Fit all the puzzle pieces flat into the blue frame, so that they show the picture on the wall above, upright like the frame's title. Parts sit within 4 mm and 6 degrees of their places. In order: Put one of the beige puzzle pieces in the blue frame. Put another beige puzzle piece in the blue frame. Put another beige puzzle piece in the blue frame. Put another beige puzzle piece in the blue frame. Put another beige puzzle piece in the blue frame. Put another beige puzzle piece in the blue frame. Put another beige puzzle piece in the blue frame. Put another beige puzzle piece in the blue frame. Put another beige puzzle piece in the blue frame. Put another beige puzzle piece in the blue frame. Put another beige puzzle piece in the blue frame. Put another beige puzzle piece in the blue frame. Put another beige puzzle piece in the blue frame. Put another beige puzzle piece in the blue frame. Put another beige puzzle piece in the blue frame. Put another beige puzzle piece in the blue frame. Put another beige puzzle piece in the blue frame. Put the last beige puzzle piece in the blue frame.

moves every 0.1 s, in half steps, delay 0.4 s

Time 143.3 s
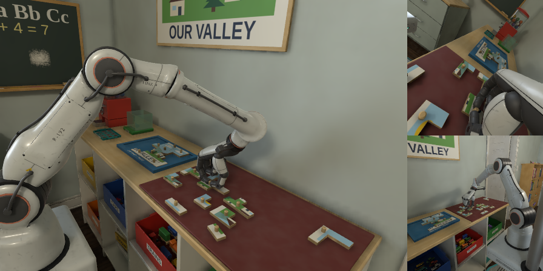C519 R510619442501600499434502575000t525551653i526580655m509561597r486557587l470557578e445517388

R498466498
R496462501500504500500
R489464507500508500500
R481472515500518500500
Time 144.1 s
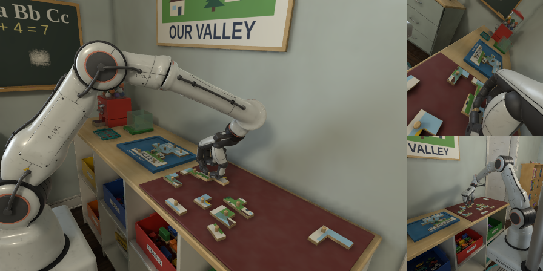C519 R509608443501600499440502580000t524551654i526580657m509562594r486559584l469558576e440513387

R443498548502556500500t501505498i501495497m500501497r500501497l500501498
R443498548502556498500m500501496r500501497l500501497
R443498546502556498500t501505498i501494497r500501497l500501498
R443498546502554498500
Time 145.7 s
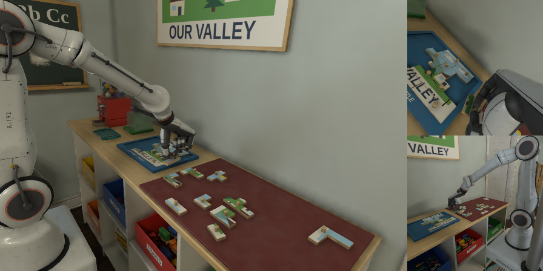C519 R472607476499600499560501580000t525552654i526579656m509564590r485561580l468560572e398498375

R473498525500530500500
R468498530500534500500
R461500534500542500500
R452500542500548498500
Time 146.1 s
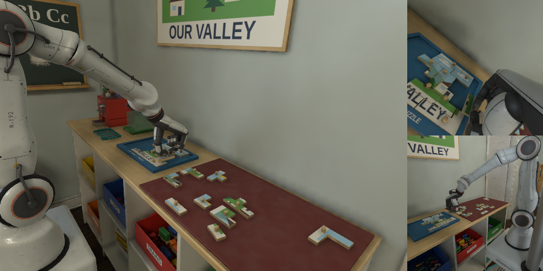C519 R466607482499600500575501566000t525552654i526579656m509564590r485561580l468560572e398499376

R449498545498552498500
R443498548498556500500
R444500550498556500500
R444502550498558500500
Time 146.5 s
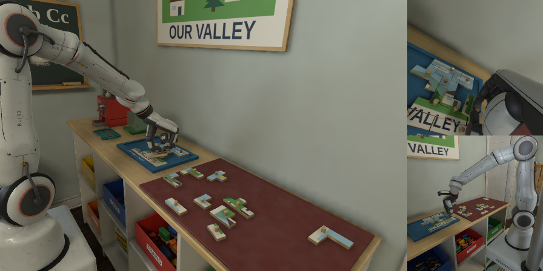C519 R459607488499600501589501545000t525552654i526579656m509564590r485561580l468560572e398499380

R443502548498556502500
R443502548500556502500
R445502547498556502500
R445502547498556502500
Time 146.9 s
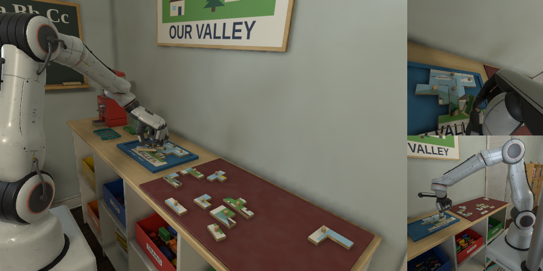C519 R447607499500600501600499505000t525552654i526579656m509564590r485561580l468560572e399502395

R444502550498556502500
R447502545498552502500
R456504539498544502500
R464510529500534502500
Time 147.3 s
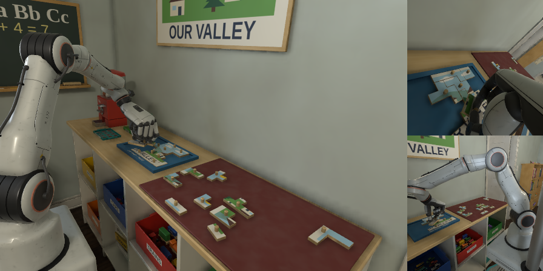C519 R435607510501600502592499462000t525552654i526579656m509564590r485561580l468560572e397511416

R476520520501524504500
R488528509501514504500
R497532503
R500526498
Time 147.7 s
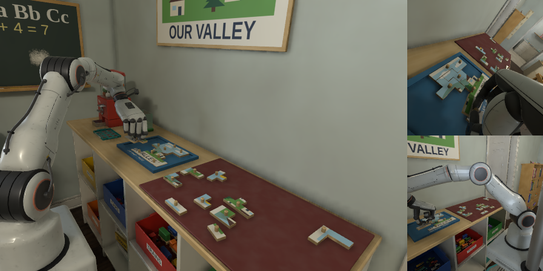C519 R425607520503600501572499431000t525552654i526579656m509564590r485561580l468560572e395526434

R500512498
hold
hold
Rt500502500i500497499
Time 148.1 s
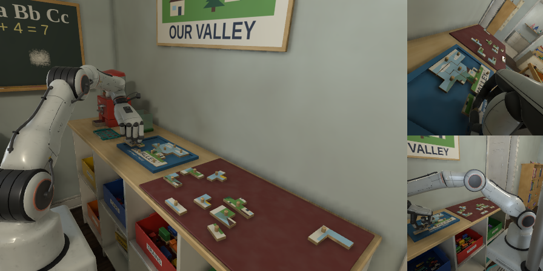C519 R422614522501600501566500425000t525552654i526579656m509564590r485561580l468560572e394534441

Ri500498499m500500502r500499502l501499502
R501498496m500499503r500499503l501498503
R501496496m500499504r500499503
R501496496r500499502l501499502
hold
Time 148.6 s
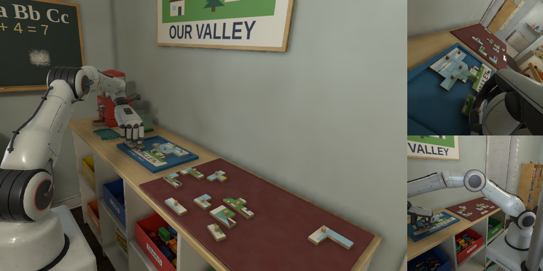C519 R422615522501600501566500425000t525552654i526579656m509564590r485561580l468560572e394534441

hold
hold
R499496494510502498500
R498496492520502497500
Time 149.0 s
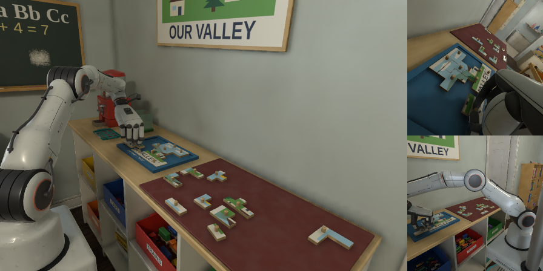C519 R422614522501600501566500425000t524551655i526580657m509562593r486559583l469558576e395533441

R497494488524500497500i501497498m500500501r500500501
R498498490522500499500t501503498i501496498r500501500
R499502494515500501500t501504498m500501499r500501499l501501499
R501506496t501505498i501495498m500501497r500501497l501501498
R501506496502500500500t500504499i500496498r500501497l500501497
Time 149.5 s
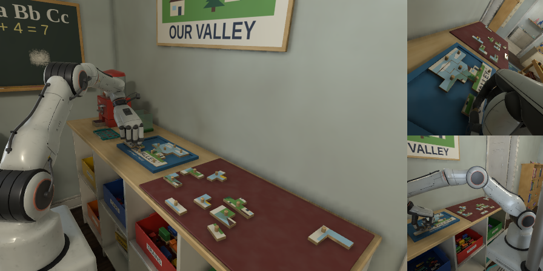C519 R422614522502599510566506425000t524551655i526580657m509562593r486559583l469558576e394526434

R501502494498500500500t500502500i500498499l500500499
R499500496490500500500t500502499m500500501r500500501l501500501
R500502502480500501500m500499502r500499502l501499502
R501506504474500502500m500499503r500499502
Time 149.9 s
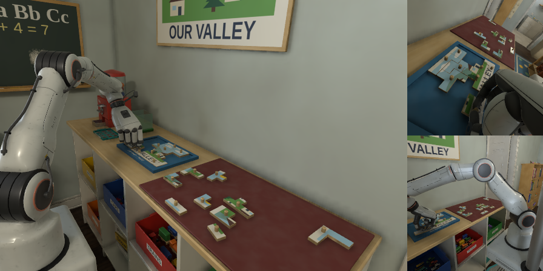C519 R422615522503598519566513426000t525551654i526580656m509563593r486560583l469558575e394522431

R501508504476500501500t501503499i501496498m500500501
R498508502486500501500t501504499m500501499r500501499l500501499
R498506500492500502500t501504498i501495497m500501497r499501498l500501498
R500502498i500496498r499501497
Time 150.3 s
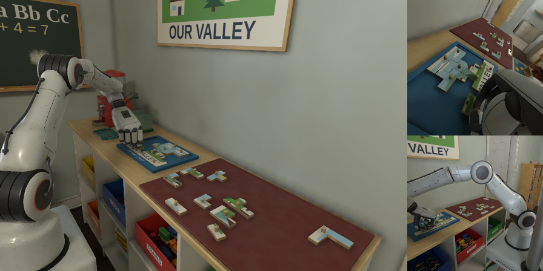C519 R422616521502599512566507425000t524551655i526580656m509563592r486560582l469558575e394526435

Rt500502499i500498499m500500499r500500499
Rm500500502r500500501l501500501
Rm500499503r500499502l501499502
Rt500502500m500500502
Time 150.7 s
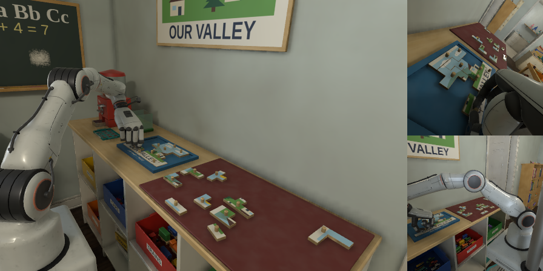C519 R422618521501600499566498425000t525551654i526580656m509563591r486560582l469559574e395535442

Rt500501500i500499500m500500499r500500499l500500499
R499498496t500499500i500501500m500501498
R497496497t500499500
R498496498t500498500i500502500
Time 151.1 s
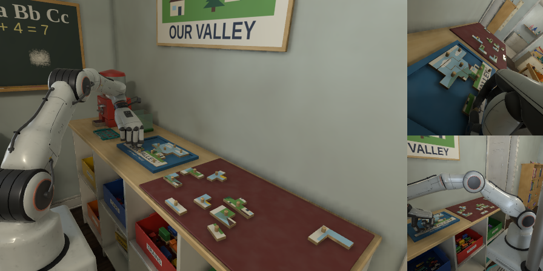C519 R422618521501600499566498425000t525551654i526580656m509563593r486559583l469558575e395535442

R500494498t500497500i500503500
R502492498t500498500i500502500
R502482498t500497500i499505500m500499504r500499503l500499502
R502472498m500499508r500500505l501498505
R503460495m499500509r500499505l501499504
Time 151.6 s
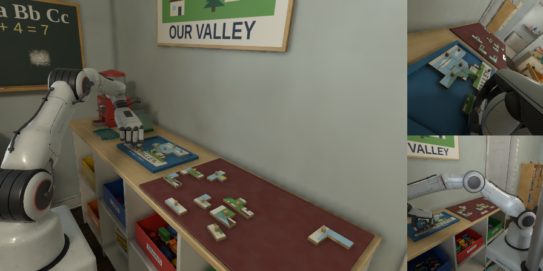C519 R422618521501600499566498425002t525550655i526581656m509564591r486560581l469558574e394535442

R508456490m499500508l502497505
R524462478m500499505r500500503l501498504
R542478462500502500500m500499504r500500503l501498504
R567488444m500500503r500500503
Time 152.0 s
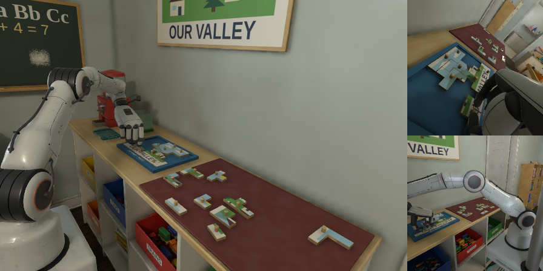C519 R422614521501600499566499425007t525546654i525587656m509562597r486559585l469557577e395534441

R582494430500502500500r500500503l500500502
R594498419500504500500r500500503l500501502
R601498413
R607496410500504498500r500499502
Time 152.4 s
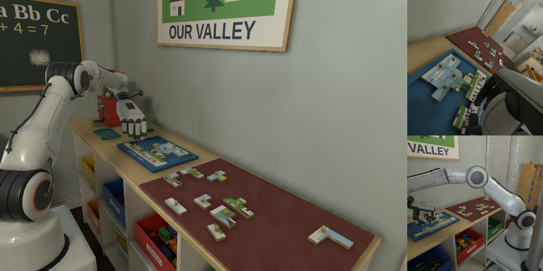C519 R427607517501600499565499424008t525546655i525588656m509561603r486559589l470554581e397529437

R606496408
R605498410498504498500r500499501
R607498410
R607498410500504498500
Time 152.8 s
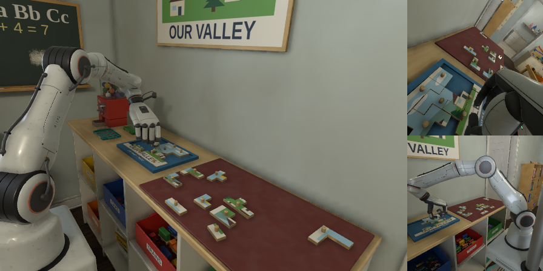C519 R450607498500600500564500423008t525546655i525588656m509562605r486559592l469555584e406515421

R603496413
R605496412
R607498412497504497500
R608498409
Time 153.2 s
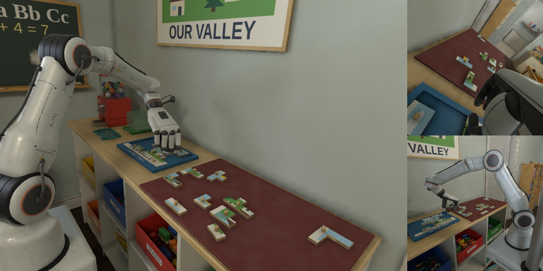C519 R470607481500600500562500422008t525546655i525588656m509562605r486557593l470555584e410511412

R607498412500502498500
R605498414500502498500
R605498414499504496500
R605498412499504496500
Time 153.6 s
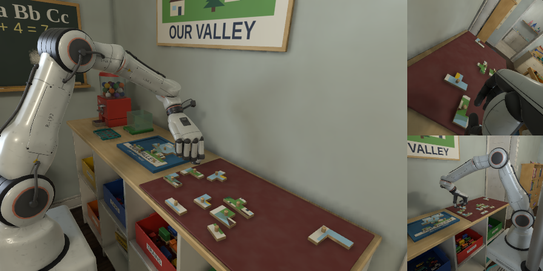C519 R493607462500600500561500420008t525546655i525588656m509562605r486557593l470555584e416508404

R607498410
R605498414499502496500
R607498414499504496500
R605498414
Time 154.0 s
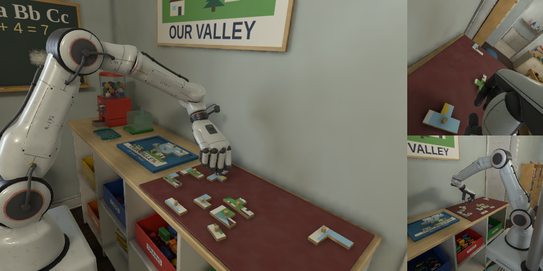C519 R519607441500600500559500419008t525546655i525588656m509562605r486557593l470555584e425509398

R607498412499502496500
R605498412500504498500
R607498414
R609498411499502496500
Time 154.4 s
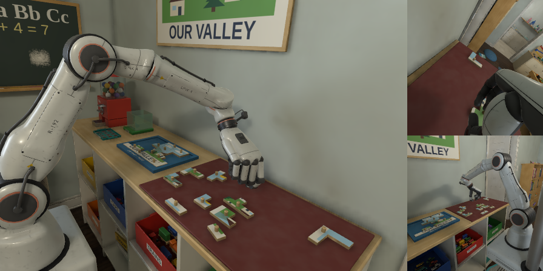C519 R542607421500600500557500418008t525546655i525588656m509562605r486557593l470555584e436513394

R605498414499502496500
R593502423499502496500
R579510435499502496500
R556518456
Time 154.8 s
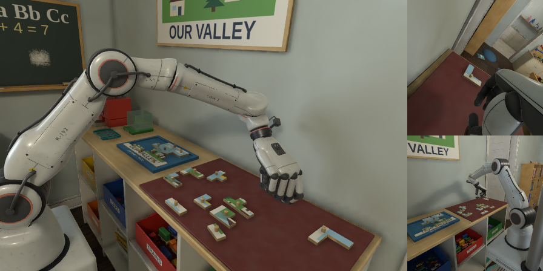C519 R562607405499600500556501417008t525546655i525588656m509562605r486557593l470555584e447519392

R533522474499502496500
R516516488
hold
hold
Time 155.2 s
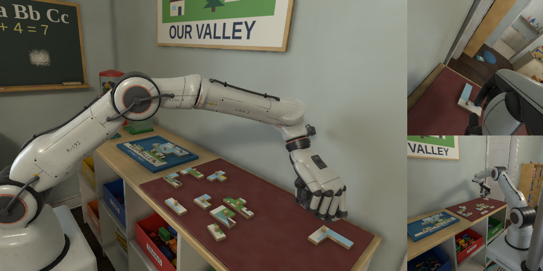C519 R584609386499600500554501416008t525546655i525588656m509562605r486557593l470555584e463534387

hold
hold
hold
hold
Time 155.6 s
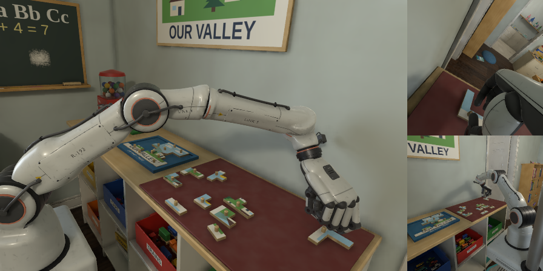C519 R587612384500600500553500415008t525546655i525588656m509562605r486557593l470555584e465536387

R497498503
hold
hold
hold
R498510498
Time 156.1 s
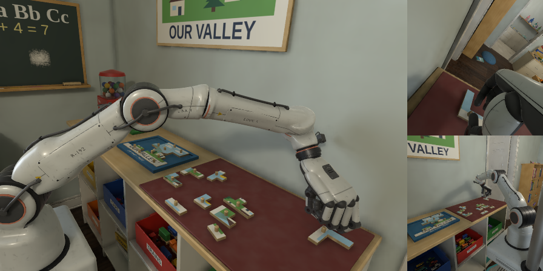C519 R587612384500600500553500416008t525546655i525588656m509562605r486557593l470555584e465535387

R496524499
R496528501
R498518500t499503500i500497500
R498510500t500505500i501495500
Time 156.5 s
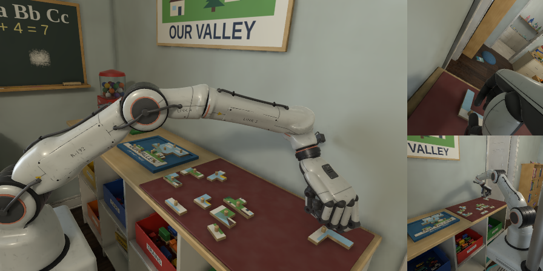C519 R587612385500600500554500416008t525546655i525588656m509562605r486557593l470555584e465535387

hold
Rt500503500i500495500
Rt500502500i500495500
Rt500502500i500495500
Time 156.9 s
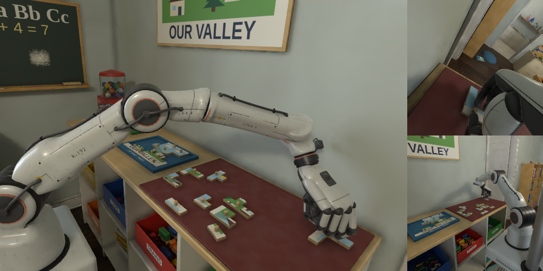C519 R587617385500600500554500416006t524547654i525587657m509562605r486557593l470555584e465536387

Rt500499500i500499500
Rt500501498i500498498m500500499r500500499l501501499
Rt500504497i501496497m500500495r500500496l501501497
Rt501505497i501495497l501501496
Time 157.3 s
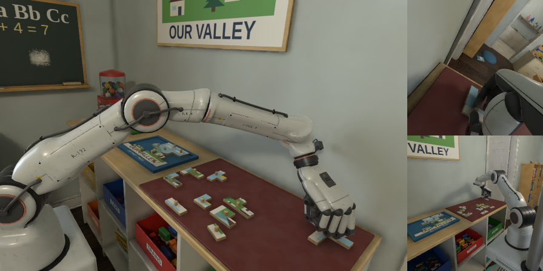C519 R587617385500600500554500416000t524551655i526581657m509562605r486557593l470555584e465536387

Rm500500495r500500496
Rt501505499m500500496r500500496l501501496
Rm500500496r500500496
R498494498m500500496r500501496l500501497
R498488498i501495498m500500496r500501496l500501497
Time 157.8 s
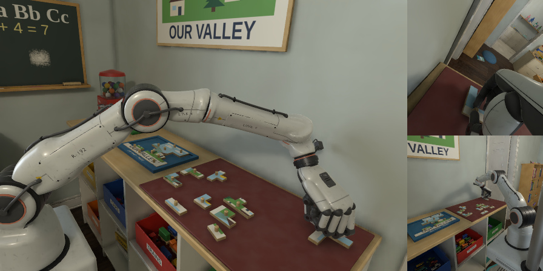C519 R587618385500600500554500416000t525551653i526580656m509562600r486557590l470556581e465536387

R498480500t500505498m500500496r499501496l500501497
R498470500m500500496r499501496l500501497
R497464503500498500500
R493464506500494500500m500501497r500502497l500501498
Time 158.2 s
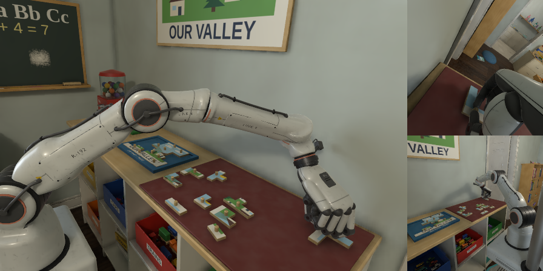C519 R587617385500600500554500416000t525552654i526580656m509562596r486558586l470557577e465536387

R483468516500486500500
R470476530500476500500
R456484543500466498500
R445492554500458498500
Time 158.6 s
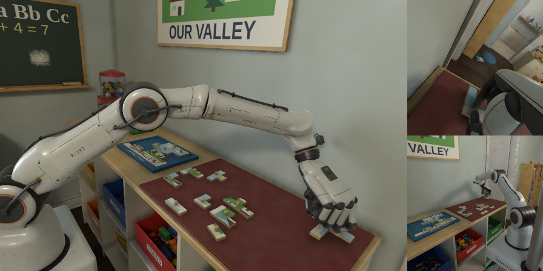C519 R587612385500600500554500416000t524552654i526580656m509562591r486559581l469559574e464535387

R436496562502450500500
R431498567502446502500
R432498569502444502500
R430496571502442500500
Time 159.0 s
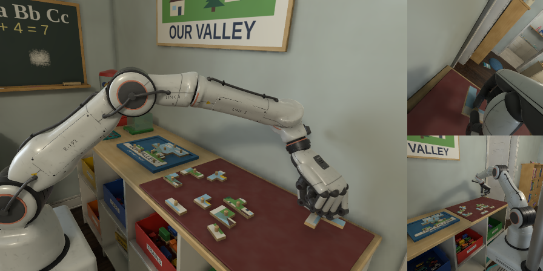C519 R580607392501600499571499429000t524552654i526580656m509563589r486560580l469559572e452522386

R432496569502442500500
R430496569502442502500
R432496571502444502500
R434498569502444502500
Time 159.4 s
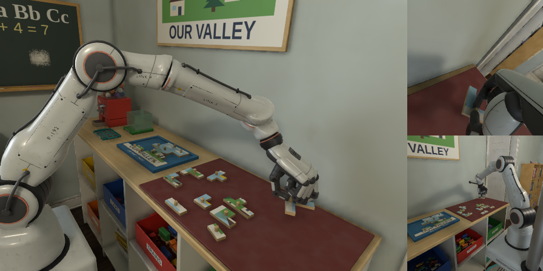C519 R567607406500600499591499459000t524552654i526580656m509563589r486560580l469559572e440513385

R432498569502444502500
R437496566504446501500
R439496563504446501500
R441496563503448503500
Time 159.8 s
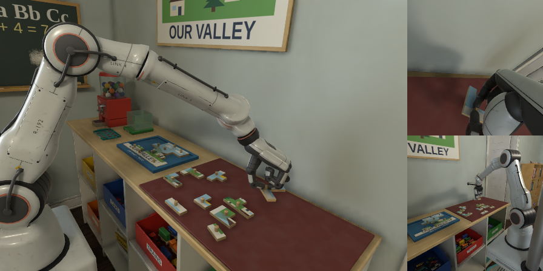C519 R553607421501600498600499501000t524552654i526580656m509563589r486560580l469559572e428506383

R437498566503448503500
R436498568503446503500
R434496571503444503500
R433496573505442503500
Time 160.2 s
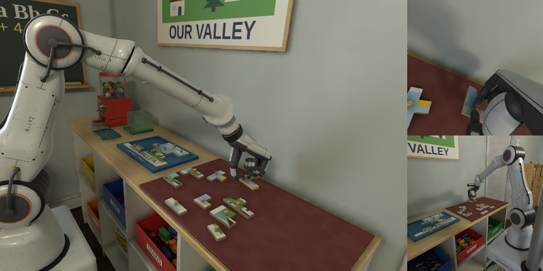C519 R539607436502600498591499542000t524552654i526580656m509563589r486560580l469559572e422503381

R431498573505442503500
R432498571503442503500
R432496571503442503500
R434496571503442503500
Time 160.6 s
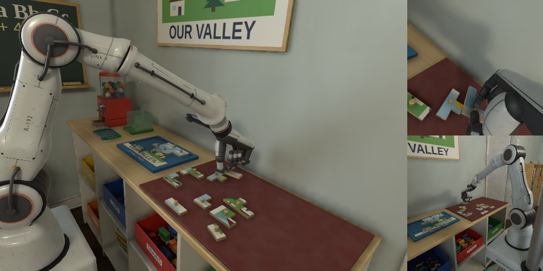C519 R525607450501600498567501574000t524552654i526580656m509563589r486560580l469559572e420503382

R431496575505440503500
R433498573503442503500t502505498m500501500r499501499
R432498571502442502500
R432498571503442503500
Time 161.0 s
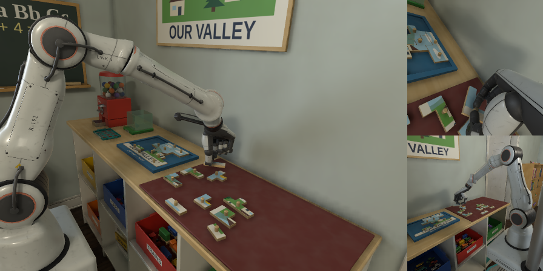C519 R510607466502600498529501596000t524552654i526580656m509563589r486560580l469559572e421504386

R434498569503446503500
R440500561501450504500
R452504548501460504500
R467514534503472503500
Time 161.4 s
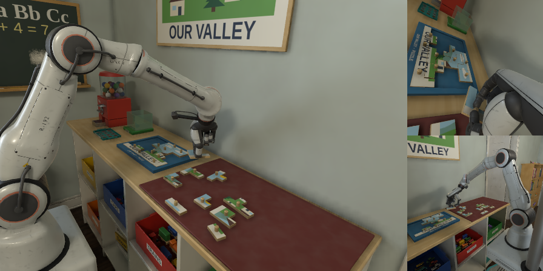C519 R495607482503600499485501599000t525552654i526580656m509564589r485561579l469559572e425507393

R480524521502482502500
R492530510500492502500
R497532503500498502500
R498520498
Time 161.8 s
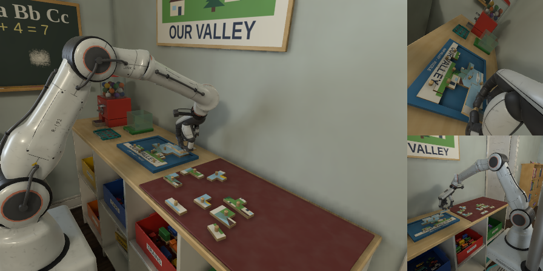C519 R483608495502600500450501587000t525552654i526580656m509564589r485561579l469559572e429512402

hold
hold
hold
hold
